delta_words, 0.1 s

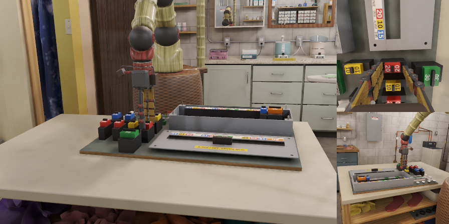R -88 329 1164, 0 100 0, -26 0 -97, 52. Camera 410, -1 25 97, 100 3 0

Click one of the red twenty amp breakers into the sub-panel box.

R down 2 tipaway 0 close 22
